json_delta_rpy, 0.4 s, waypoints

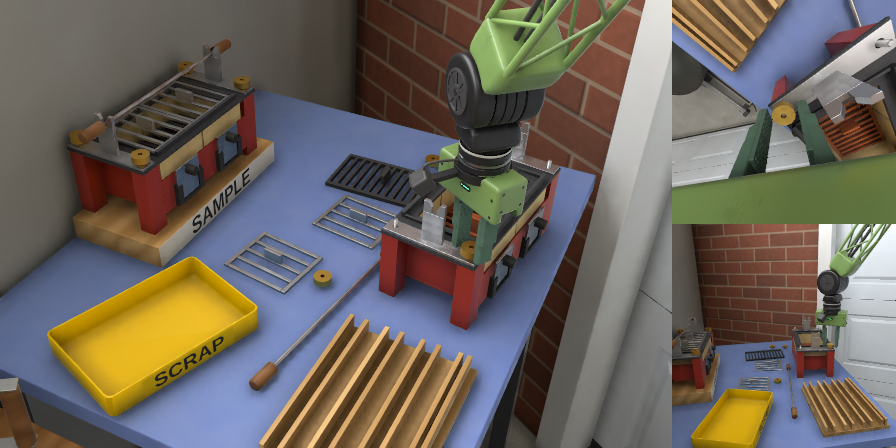R 773 -47 125, 0 0 -100, 98 20 0, 34. Base. Camera 65 416 797, 74 -29 -60, -35 -94 1

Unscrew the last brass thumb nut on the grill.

{"arm": {"position": {"x": 0.0, "y": 0.3, "z": -0.1}, "rotation": {"roll": -0.3, "pitch": -0.4, "yaw": -37.7}}, "base": {"forward": -0.1, "left": 0.0, "turn_left": 0.0}}
